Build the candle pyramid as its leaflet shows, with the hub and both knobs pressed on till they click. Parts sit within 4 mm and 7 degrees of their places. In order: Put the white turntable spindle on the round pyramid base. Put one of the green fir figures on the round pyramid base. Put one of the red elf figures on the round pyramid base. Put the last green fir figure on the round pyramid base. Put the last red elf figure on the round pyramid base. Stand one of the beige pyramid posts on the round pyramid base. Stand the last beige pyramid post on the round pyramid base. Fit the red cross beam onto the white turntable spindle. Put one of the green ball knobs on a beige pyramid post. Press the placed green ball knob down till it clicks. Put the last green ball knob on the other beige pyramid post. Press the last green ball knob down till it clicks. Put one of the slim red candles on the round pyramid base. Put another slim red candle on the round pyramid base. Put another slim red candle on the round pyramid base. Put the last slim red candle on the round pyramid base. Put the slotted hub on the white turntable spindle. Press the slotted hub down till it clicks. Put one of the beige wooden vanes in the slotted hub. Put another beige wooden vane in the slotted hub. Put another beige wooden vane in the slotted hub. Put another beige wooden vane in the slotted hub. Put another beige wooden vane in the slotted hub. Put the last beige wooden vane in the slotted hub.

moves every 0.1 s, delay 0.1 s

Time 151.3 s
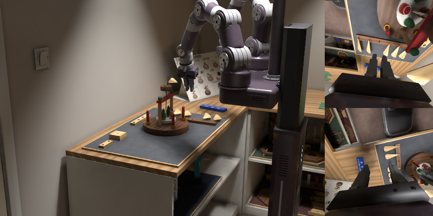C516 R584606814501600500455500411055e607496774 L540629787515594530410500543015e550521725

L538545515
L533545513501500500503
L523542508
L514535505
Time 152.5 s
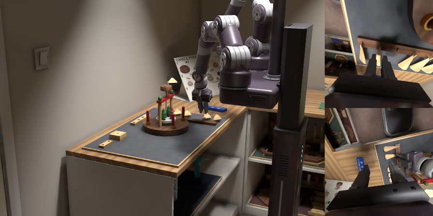C516 R584606814500600500455500411055e607496774 L557659794515594531410500543018e558546739

L500517499
L500513499500500500500
hold
L500501499
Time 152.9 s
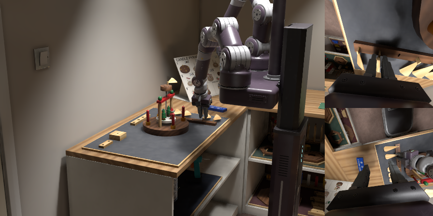C516 R584606814500600500455500411055e607496774 L557666794515594530410500543018e557552740

hold
L500499499500500500482
L500499499
hold
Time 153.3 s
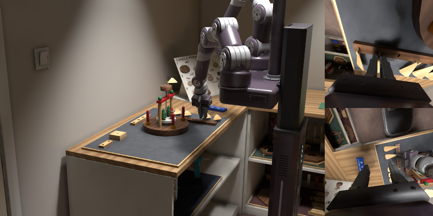C516 R584606814500600500455500411055e607496774 L557666794515594530410500543003e557553740

hold
hold
hold
L500491498
L500481498
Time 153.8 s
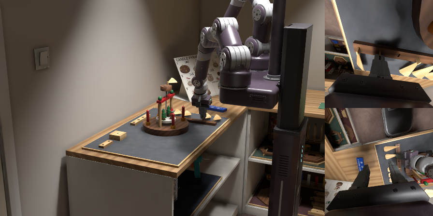C516 R584606814500600500455500411055e607496774 L557666794515594530410500543003e557553740

L497466498500498500500
L491454497500494499500
L481449496500488499500
Re500501500 L471448494501482500500e492454487
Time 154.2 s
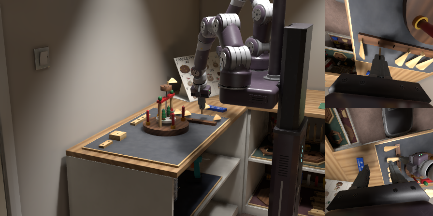C516 R584606814500600500455500411055e607496774 L554650794513594532407501537003e557541737

L467449493501479500500
L465449493501478500500
L465450492501478501500
L464449492501478501500
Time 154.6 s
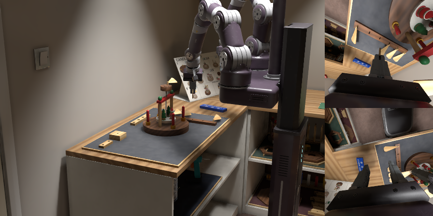C516 R584606814501600500455500411055e607496774 L540628791503593536400500508003e554522730

L464449492501478500500
L463451491501477500500
L459457485501476501500
L454465479501475502500
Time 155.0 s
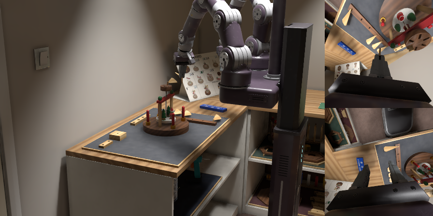C516 R584606814500600500455500411055e607496774 L525607788491592537403500475003e552508721

L452479473501476501500
L456494471501479501500
L469509478500486501500
L484519488500492501500
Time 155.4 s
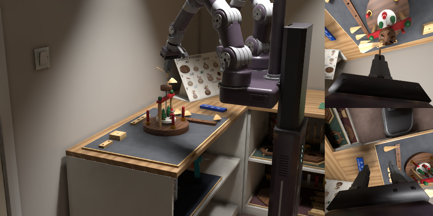C516 R584606814500600500455500411055e607496774 L506601778479592533416500446003e549504714

L494517495
L498510498
hold
L501501499
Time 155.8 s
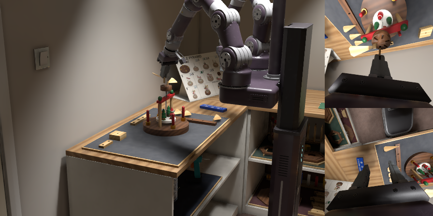C516 R584606814500600500455500411055e607496774 L503607776477592532418499442003e546506715

L501500499
hold
hold
hold
L500501500499500501500
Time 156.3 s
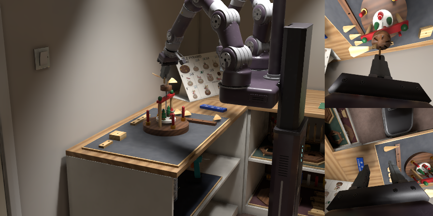C516 R584606814500600500455500411055e607496774 L503607776477592532418499442003e546507716

L499502501497501501500
L499502501
L500501500
L501501499
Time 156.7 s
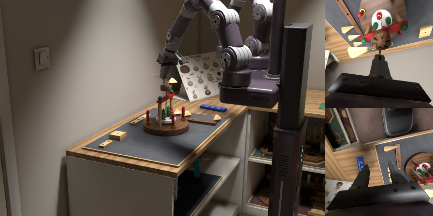C516 R584606814500600500455500411055e607496774 L503609777476592530418497443003e545508717

L501501498
L501502498
hold
L500501499
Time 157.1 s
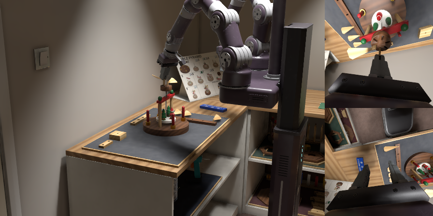C516 R584606814500600500455500411055e607496774 L503610777476592530418497443003e545508717

L500501499
L501501499
L501501499
L501503499
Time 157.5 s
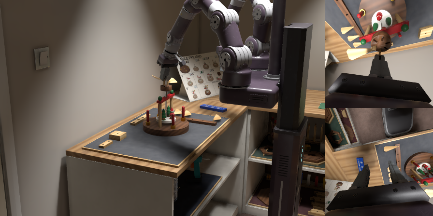C516 R584606814501600500455500411055e607496774 L503610777476592530418497443003e545509718

L500504499
L500504499
L500504499
hold
